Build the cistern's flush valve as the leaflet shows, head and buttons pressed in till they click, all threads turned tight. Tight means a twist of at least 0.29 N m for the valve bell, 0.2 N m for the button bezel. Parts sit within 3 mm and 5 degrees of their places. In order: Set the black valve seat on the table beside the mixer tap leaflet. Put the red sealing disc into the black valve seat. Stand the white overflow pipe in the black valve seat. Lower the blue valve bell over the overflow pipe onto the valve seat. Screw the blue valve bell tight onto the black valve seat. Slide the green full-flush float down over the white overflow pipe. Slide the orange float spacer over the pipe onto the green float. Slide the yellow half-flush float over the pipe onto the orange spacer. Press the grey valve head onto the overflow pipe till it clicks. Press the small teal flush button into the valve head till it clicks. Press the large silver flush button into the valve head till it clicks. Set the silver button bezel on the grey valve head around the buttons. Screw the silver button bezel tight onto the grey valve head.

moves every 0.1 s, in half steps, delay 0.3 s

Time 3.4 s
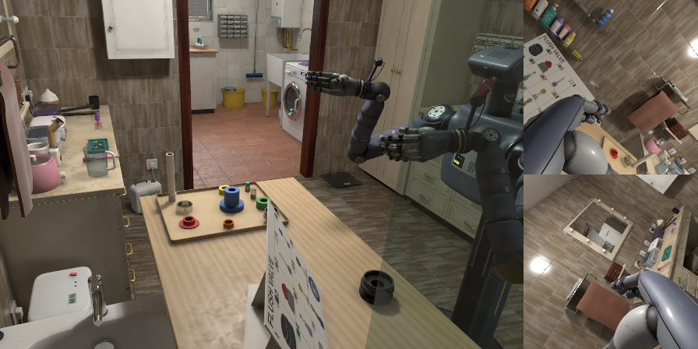C524 R553564596422485439439498579096t515488623i521606624m504606625r487607622l472604602e605645640 L591583504423512563563498578096t515512623i521394624m504394625r487393622l472396602e656641447

hold
B503500495
B511500484
B521499468
R491504504 B530499453
L489504505 B538498443
B543498436
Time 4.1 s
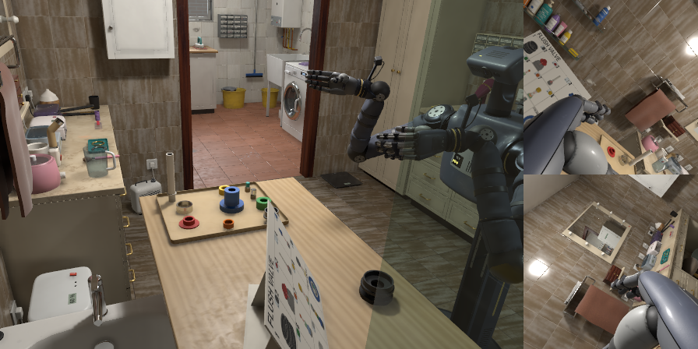C524 R552563603419485444443497582096t515488623i521606624m504606625r487607622l472604602e604645643 L585582509426511566567498574096t515512623i521394624m504394625r487393622l472396602e646641448

B545497433
R502500502 L500498502 B544497434
B540498440
B534498450
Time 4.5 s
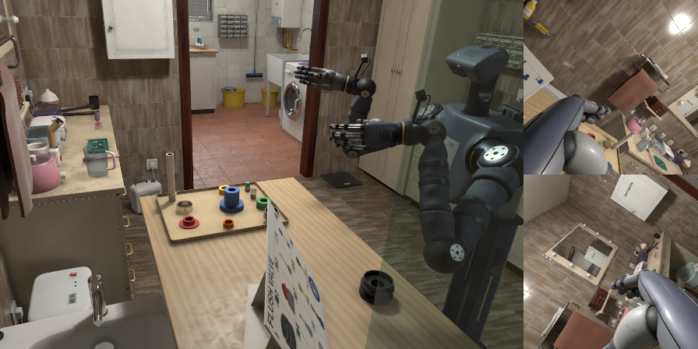C524 R543564625411485458457498590096t515488623i521606624m504606625r487607622l472604602e603645654 L560583527438512578578498563096t515512623i521394624m504394625r487393622l472396602e617641455

B526499461
R505496497 B516499476
R505496495 L507498494
R505496493 B500500506
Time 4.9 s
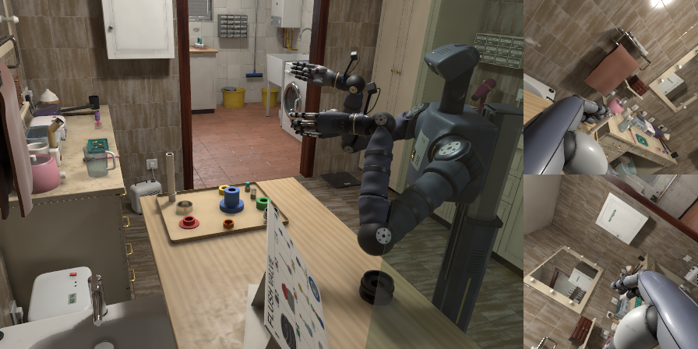C524 R539564652404485475475498597096t515488623i521606624m504606625r487607622l472604602e604645671 L537583552454512588588498547096t515512623i521394624m504394625r487393622l472396602e575641474

B499500518
B500500528
R496502499 L497502497 B500500538
B500500548
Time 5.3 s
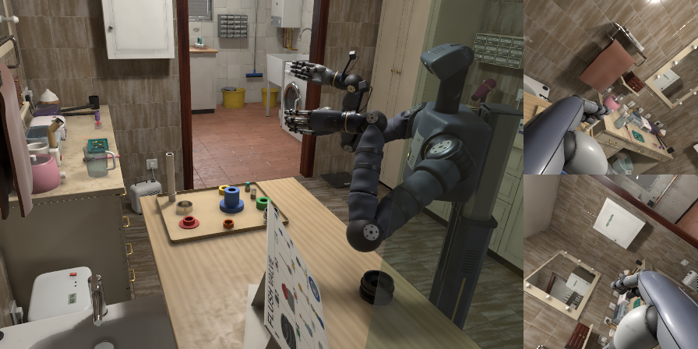C524 R538564652404485475475498597096t515488623i521606624m504606625r487607622l472604602e604645671 L537583552454512588589498546096t515512623i521394624m504394625r487393622l472396602e573641474

R501498496 B500500556
L503498497 B500500563
B500500569
B500500574
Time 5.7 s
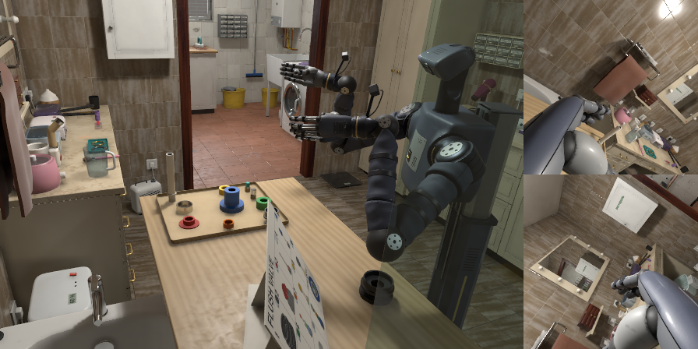C524 R526564632409485461461498592096t515488623i521606624m504606625r487607622l472604602e587645660 L540583533441512580580498559096t515512623i521394624m504394625r487393622l472396602e588641461

R500500498 L500500498 B500500576
B500500577
B500500576
B500500574
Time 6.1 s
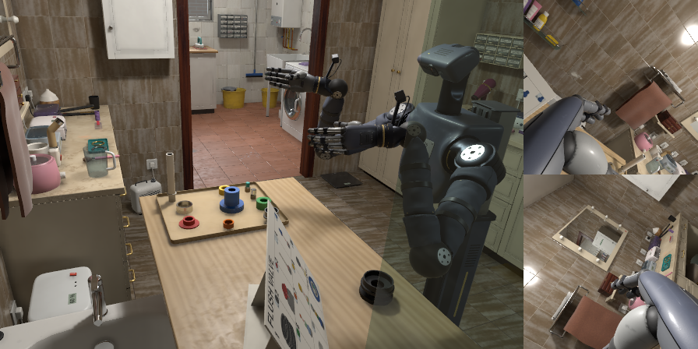C524 R514564599420485442441498581096t515488623i521606624m504606625r487607622l472604602e568645641 L550583506425512565565498576096t515512623i521394624m504394625r487393622l472396602e614641447

B500499570
B500499565
R500500502 L500500502 B500499558
B500499550
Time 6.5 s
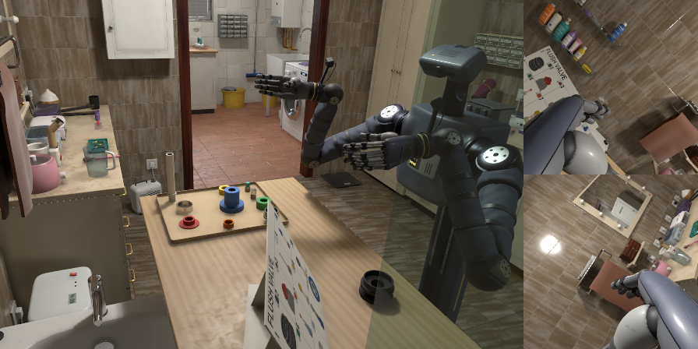C524 R511564564435485425424498566096t515488623i521606624m504606625r487607622l472604602e553645617 L566583481412512546546498589096t515512623i521394624m504394625r487393622l472396602e642641439

B500499540
R499500504 B500499530
L497500503 B500499520
B501499509
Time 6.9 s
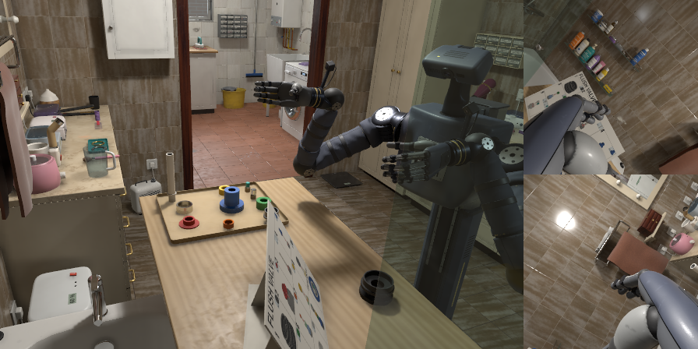C524 R513564540448485416415498553096t515488623i521606624m504606625r487607622l472604602e546645599 L581583467406512532531498595096t515512623i521394624m504394625r487393622l472396602e662641437

R499500504 L498498502
hold
hold
hold
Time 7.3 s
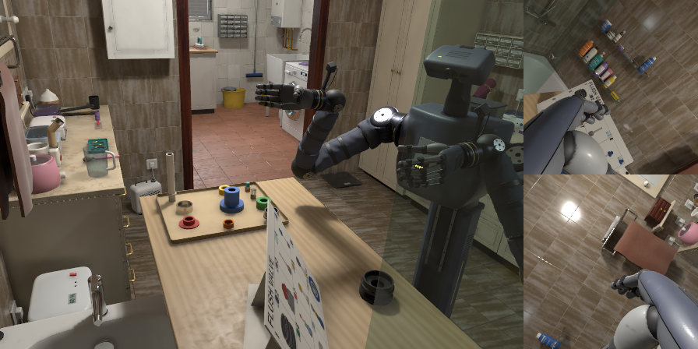C524 R514564534451485414413498550096t515488623i521606624m504606625r487607622l472604602e545645594 L584583464405512528528498596096t515512623i521394624m504394625r487393622l472396602e666641437

hold
L500500500
hold
hold
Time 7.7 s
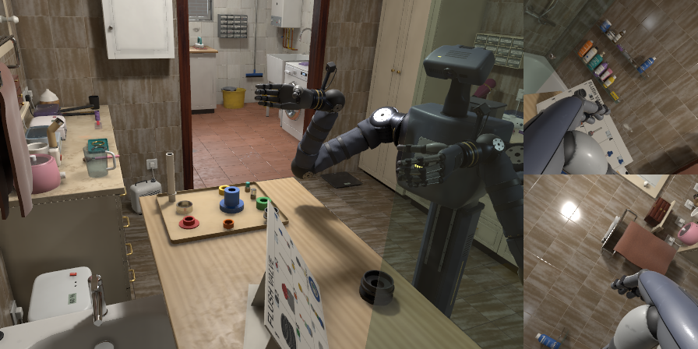C524 R513564535451485414413498550096t515488623i521606624m504606625r487607622l472604602e544645595 L584583464405512528528498596096t515512623i521394624m504394625r487393622l472396602e666641437

hold
B500500500
hold
Ri501500500m501500500r500484501l500495502
Ri502500500r500456492l502471507
Rm502500500r502438465l506442491
Ri502500500r503452448l507441463
Rr502478457l505467455
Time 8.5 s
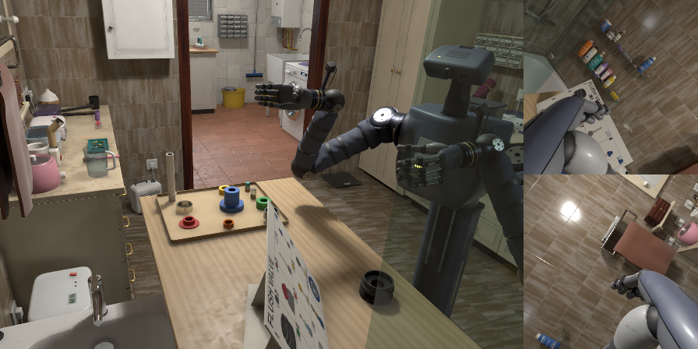C524 R513564535451485414413498550096t515488623i521606624m504606625r487603622l472603603e544645595 L584583464405512528528498596096t515512623i521394624m504394625r487393622l472396602e666641437

Rl501493467
Rr500500495l500500489
Rr500500498l501500495
Rr500500498
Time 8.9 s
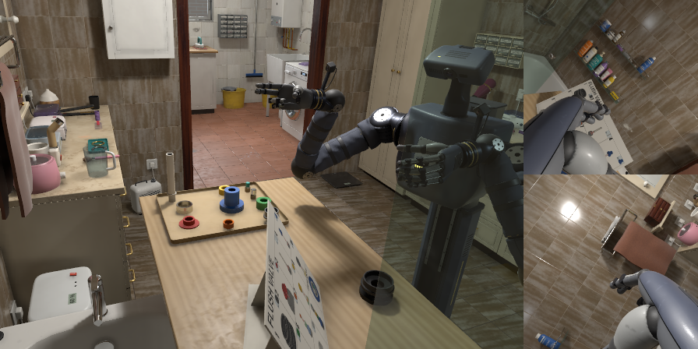C524 R513564535451485414413498550096t515488623i524605624m506606625r490540571l479538568e544645595 L584583464405512528528498596096t515512623i521394624m504394625r487393622l472396602e666641437

Li501500500m501500500r500516501l500505502
Rr500500498 Li502500500r500543492l502529507
Rr500501499 Li502500500m502500500r502562465l506558491
Rr500501499 Lr503548448l507559463
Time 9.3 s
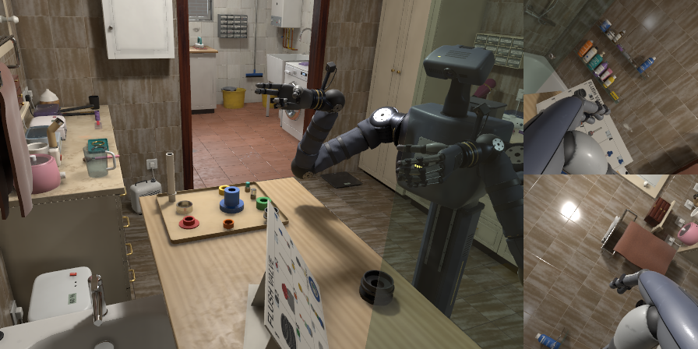C524 R513564535451485414413498550096t515488623i524605624m506606625r490539568l479539560e544645595 L584583464405512528528498596096t515512623i521394624m504394625r487394622l472396602e666641437

Ll505533455
Lr501504480l501507467
Ll500500489
Lt500498501i501504501m500502500r500500495l500500495
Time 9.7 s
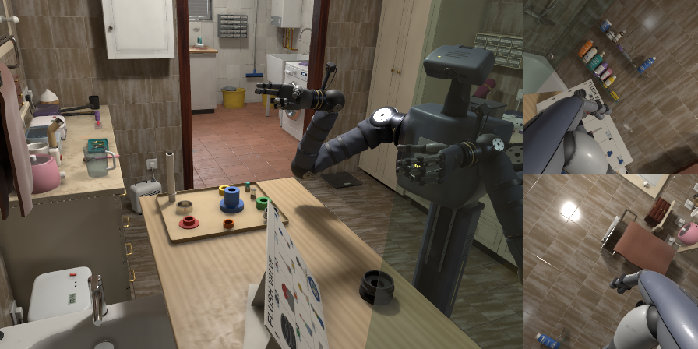C524 R513564535451485414413498550096t515488623i524605624m506606625r490540567l479539560e544645595 L584583464405512528528498596096t515512623i523394624m506394625r489457590l478454594e666641437

L503504497t500495501i501506501m500505500r500499496
L507508492499502496500t500496501
L515522482496504491500t500496501i500501500m500501500
L523538473493504487500m500502500
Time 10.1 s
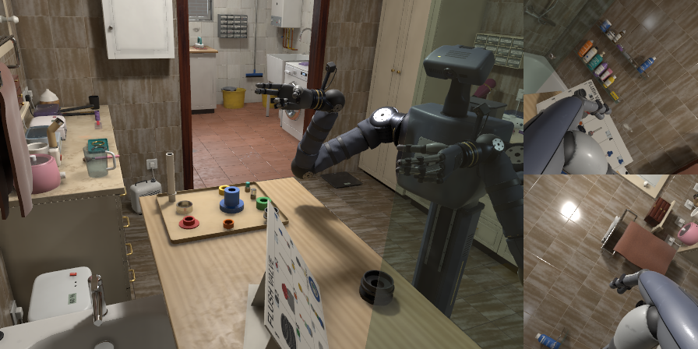C524 R513564535451485414413498550096t515488623i524605624m506606625r490540566l479539560e544645595 L584583464405512528528498596096t515511623i524397625m506395625r490460568l479462561e667641437

L530556469489506480500t500499500
L532570468486508472500
L527580472483512467500i500501500
L522584477480514463500
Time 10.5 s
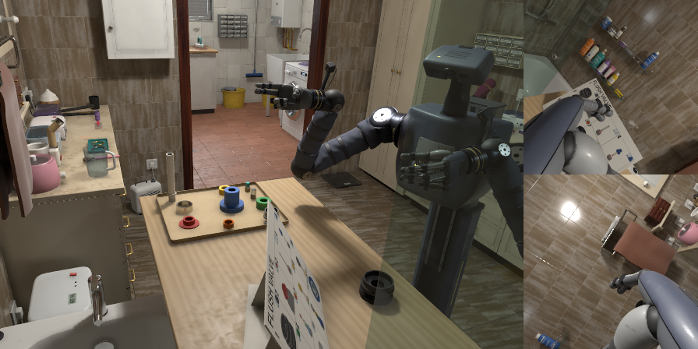C524 R513564535451485414413498550096t515488623i524605624m506606625r490540566l479539560e544645595 L587588461406518530530499595093t515507624i524400625m506398625r490460566l478461560e675643436

L515588484479514460500
L507592492478514458500
L500592500478514458500
L493592508478514458500
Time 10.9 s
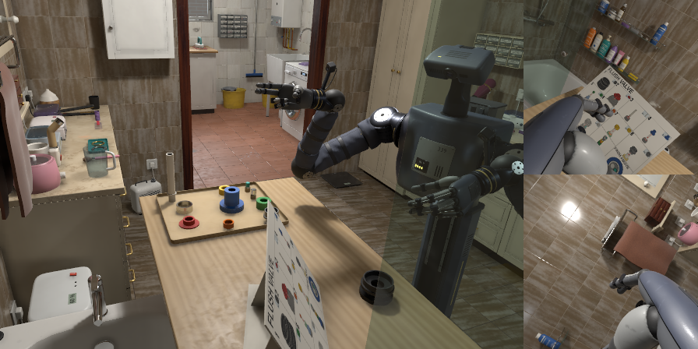C524 R513564535451485414413498550096t515488623i524605624m506606625r490540566l479539560e544645595 L593606455417544533538503592091t515507624i524400625m506400625r490460566l478461560e696642437

L487592515478512458500
L482590522479512460500
L476586532480512465500
L473584537483510471500
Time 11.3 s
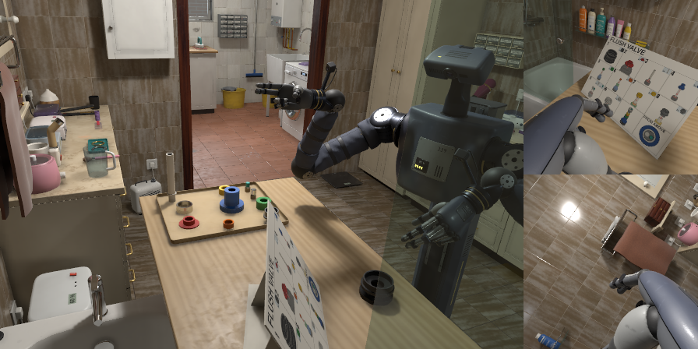C524 R513564535451485414413498550096t515488623i524605624m506606625r490540566l479539560e544645595 L594628454440573531549504587091t515507624i524400625m506400625r490460566l478461560e699639436

L473576537487508476500
L475566534492504483500
L481546527496502491500
L487528517
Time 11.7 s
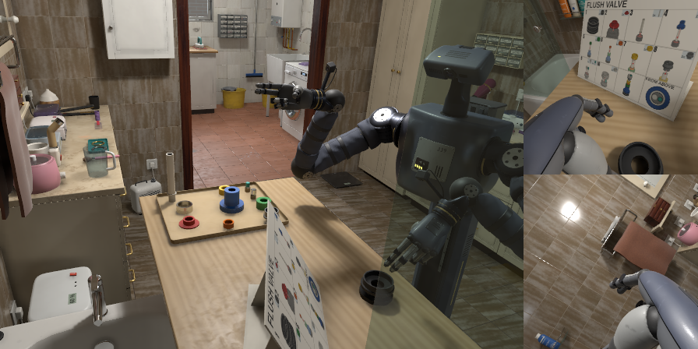C524 R513564535451485414413498550096t515488623i524605624m506606625r490540566l479539560e544645595 L590651461467592523558501581091t515507624i524400625m506400625r490460566l478461560e683646437

L494514510
hold
hold
L502506498e509494496
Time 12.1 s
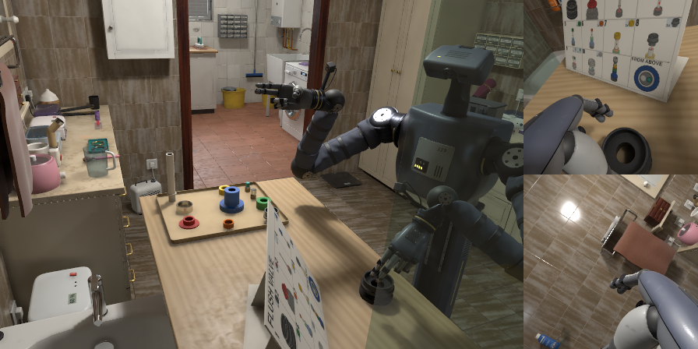C524 R513564535451485414413498550096t515488623i524605624m506606625r490540566l479539560e544645595 L586660466473594520560500580091t515507624i524400625m506400625r490460566l478461560e678649440

L503512493
L502520491
L501528494
L496532499
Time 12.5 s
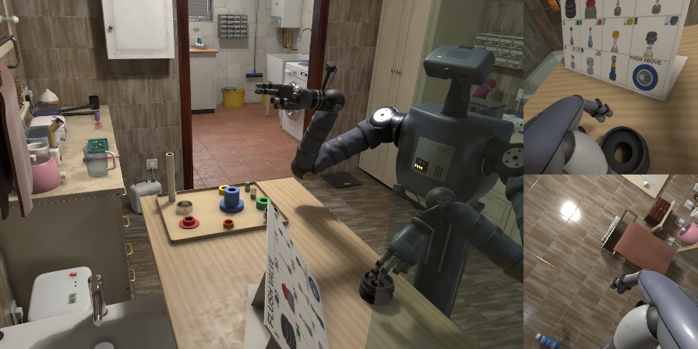C524 R513564535451485414413498550096t515488623i524605624m506606625r490540566l479539560e544645595 L586661466473594520560500580091t515507624i524400625m506400625r490460566l478461560e679649440

L493532504t500495500i500505500m500504500
L493526506t500487500i500513500m500512500
L495518505i500512500m500512500
Lt500489500i500505500m500512500
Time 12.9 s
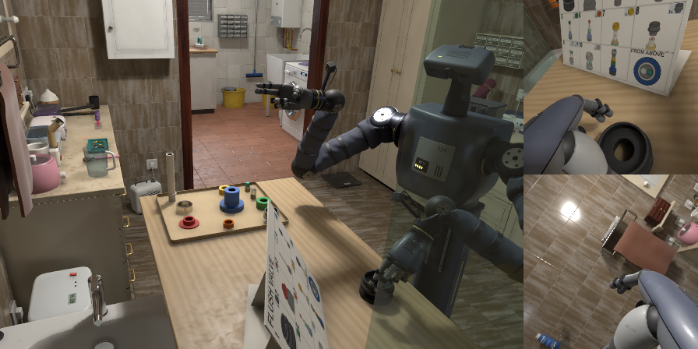C524 R513564535451485414413498550096t515488623i524605624m506606625r490540566l479539560e545645595 L586668465473594520560500580091t515507624i524401625m506400625r490460566l478461560e682651441

Lt500492501m500501500r500500499l501500499
Lt501480501i499509501m500506500r500500497l501500497
Lt502468498i499515501m500512499
Lt502468497i499516500m500513498r500500497l501500497
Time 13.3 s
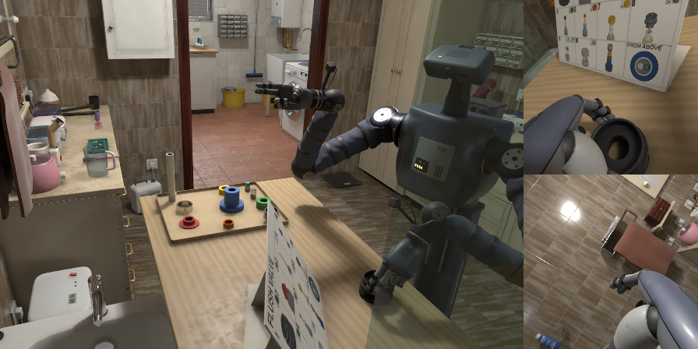C524 R513564535451485414413498550096t515488623i524605624m506606625r490540566l479539560e545645595 L585671466472594520560500580073t515498624i524409625m506410625r490460566l479461560e682652442

Lt501467496i498519499m500516498r500500497l501499497
hold
L500494500r500500497l500500498
L498482500t502467496m500515498r500500497l500500498
L489466506500502500500
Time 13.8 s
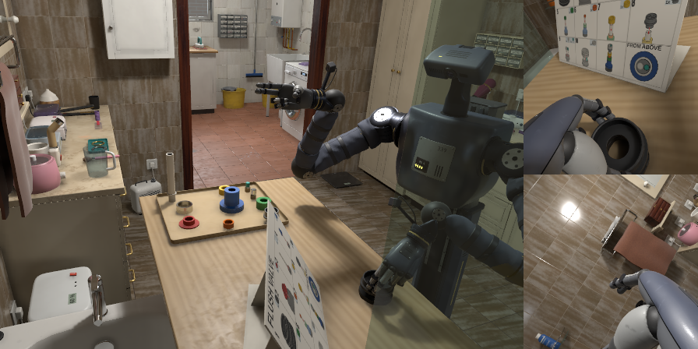C524 R513564535451485414413498550096t515488623i524605624m506606625r490540566l479539560e545645595 L585670466472594520560500580071t515496625i524410626m506410625r490460562l479461555e682652442

L477456515500506500500
L457456530500510502500r500499498l500499498
L440462542500512500500
L427472549500514500500e407492516
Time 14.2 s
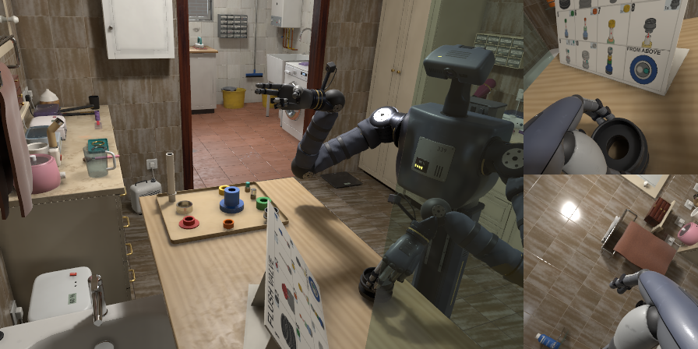C524 R513564535451485414413498550096t515488623i524605624m506606625r490540566l479539560e545645595 L583666467473594521561500580071t515496625i524410625m506410625r491460559l479460553e676651441

L418480555500518500500r499499499l500499499e408488520
L416486557500520500500
L416490557500520502500
L417496559500522502500r500498499
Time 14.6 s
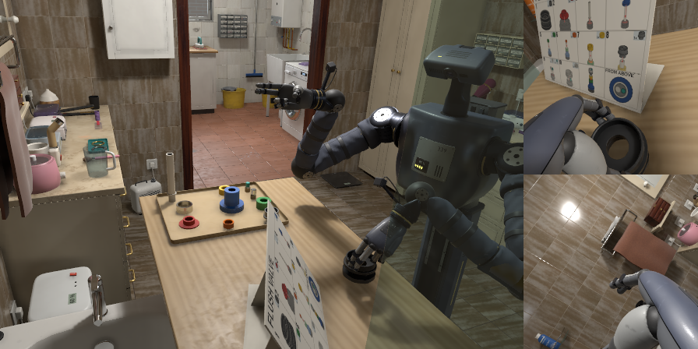C524 R513564535451485414413498550096t515488623i524605624m506606625r490540566l479539560e544645595 L569658477475594524568500573071t515496625i524410625m506410625r491459557l479459551e656650445

L416498557498522502500
L416502557500520502500
L416506557500520502500e437480540
L416510557500520502500
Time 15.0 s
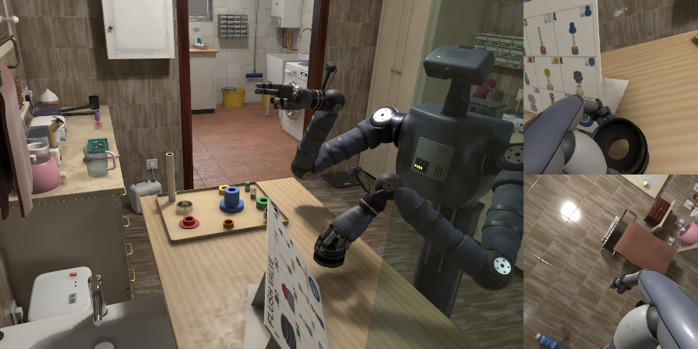C524 R513564535451485414413498550096t515488623i524605624m506606625r490540566l479539560e544645595 L553657488479594527578499562071t515496625i524410625m506410625r490458556l478459551e643648451

L418512557500518502500
L422516556500514502500
L425518551500512502500e449470546
L440524542500508502500e459462529
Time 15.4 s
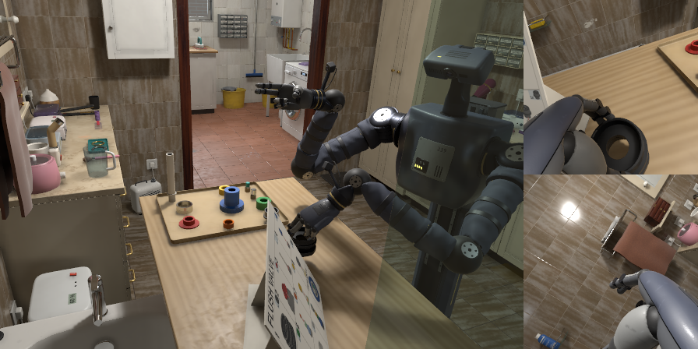C524 R513564535451485414413498550096t515488623i524605624m506606625r490540566l479539560e544645595 L532659503484594530588499547071t515496625i524410625m506410625r490457556l478459551e625643464

L453524531500504502500e469462519
L471522517e482474510
L487514507e493488504
L496508501e498496500
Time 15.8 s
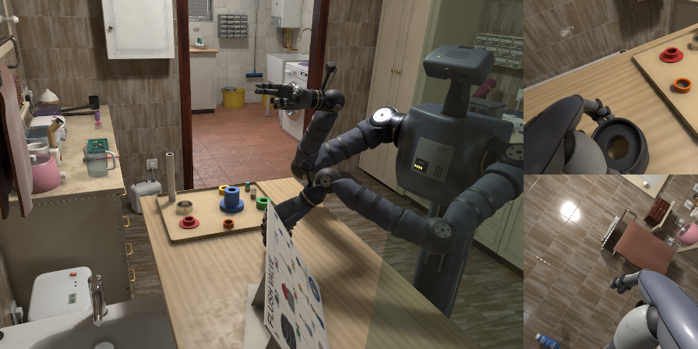C524 R513564535451485414413498550096t515488623i524605624m506606625r490540566l479539560e544645595 L517664514487594531592499540071t515496625i524410625m506410625r490457556l478459551e615635472

Lt504467496
hold
hold
L502502500t503455490i498525498m499521496
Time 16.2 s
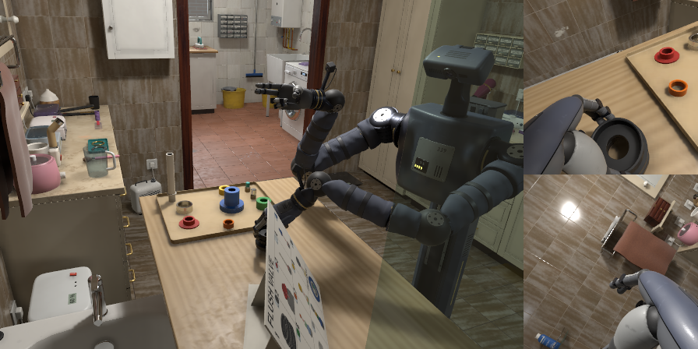C524 R513564535451485414413498550096t515488623i524605624m506606625r490540566l479539560e544645595 L513666516487594531592500540071t515496625i524410625m506410625r490457556l478459551e614633473

L502506500t503452489i498527498m499523496e501492494
L500512500t503450488i498528497m500524495e498488492
L500514498e499492494
L500510498e499494496
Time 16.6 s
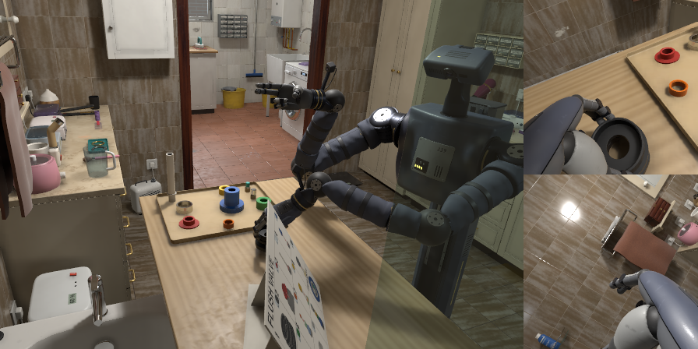C524 R513564535451485414413498550096t515488623i524605624m506606625r490540566l479539560e544645595 L514667516486594532592500540070t516495625i523410625m505410625r490457556l478459551e614633472

L500506500t502462493i499522499m500519497e499488494
L502506500t500487500i500507501m500507500e499490494
Lt500501500i500499500m500499500e499494496
Lt500502500i499498500m500498500
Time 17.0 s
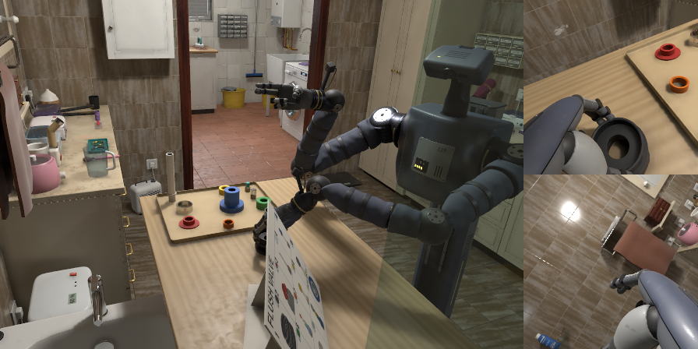C524 R513564535451485414413498550096t515488623i524605624m506606625r490540566l479539560e544645595 L513670516486594531592500540070t516495625i524410625m506410625r490457556l478459551e614631471

Lt500502500i499497500m500496500
Lt500503500i500496500m500496500
Lt500510499i500492500m500492500r500502504l500500503
Lt500508500i500494500l500501503
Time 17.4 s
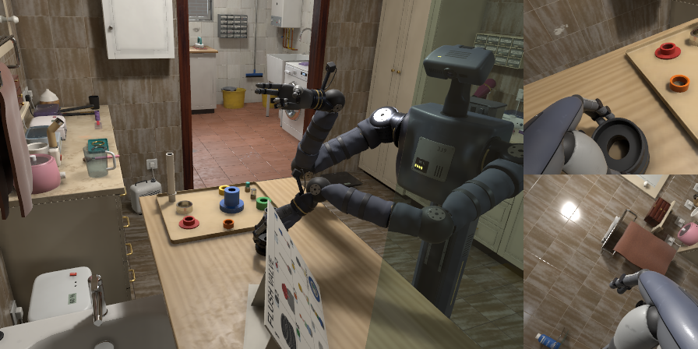C524 R513564535451485414413498550096t515488623i524605624m506606625r490540566l479539560e544645595 L514670516486594531592500540075t516498625i524408626m506409625r490457556l478459551e614630471

Lt499505500i500497500r500502507l501502506
R498502500t500505501i500491501m500494500 L500496502t499500500r500500504l500501504e498492498
R492512502502500500500t500512501i500485501m500488500 L500484502r500500504l500500503e494476493
R485526505505500497500i500486500m500488500 L500466500l500500502e493456485
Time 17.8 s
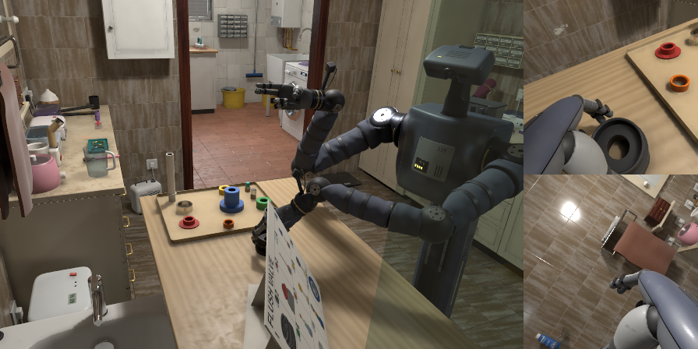C524 R513564535451485414413498550096t515488623i524605624m506606625r490540566l479539560e544645595 L514670516486594532592500540091t516507624i523400626m506401625r490458559l478459553e614630471

R471546508511498494500t500513500i500489500m500488500 L500442498r500500502e491446486
R458562513517498492500t500513500i500489500m500488500 L503422497500498500500r500500502e495450487
R450572515522498489500t500513500i500494500m500488500 L510416492500496500500l500500501e500458484
R446578516526498488500t500506500i500495500m500495500 L520420481498494500500r500501501e511464473
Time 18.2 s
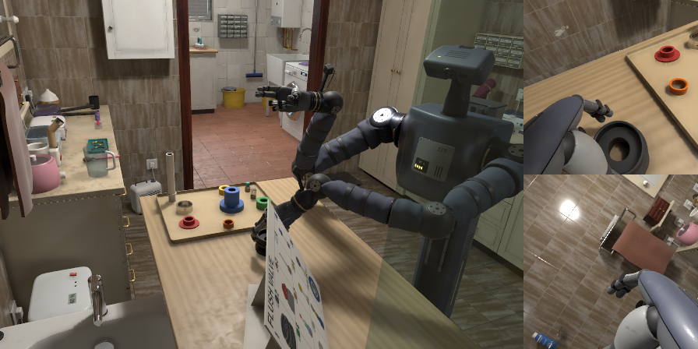C524 R511567535451487414413498550080t515498624i524591625m506596625r490540566l479539560e545647597 L514667516486594532592500540091t515506624i523400626m506400625r490459564l478460557e613625469

R446578516528498486500t500504500m500495500 L535426464498492502500e520464459
R446578514530498485500t500505500i500496500r500500499l500500499 L548436449499490504500l501500501
R446576514533498484500t500499500i500499500m500499500l500501500 L558446438499488504500
R446578514535498482500t500501500m500499500 L565454433499484504500
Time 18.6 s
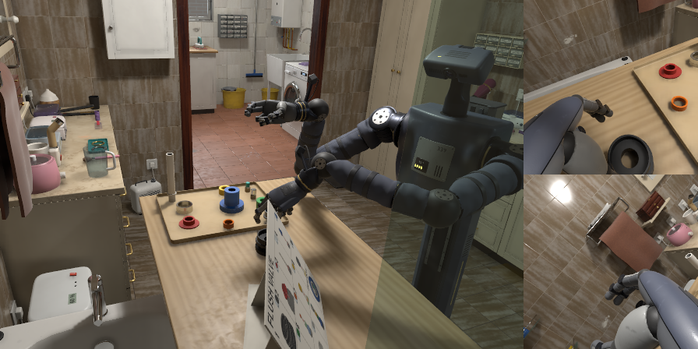C524 R499586539453508412412497547055t515512624i524582625m506583625r490540566l479539560e550651613 L517647513484594530590501543092t515507624i523400626m506400625r490459566l478460559e615613462

R444578514535498482500t500499500e495478534 L569462430499484504500
R444578514537496482500 L571468429497484505500
R444576514537496482500l500499500 L572472427497482505500e564486447
R444578514535498482500 L572474425497480505500e570484448
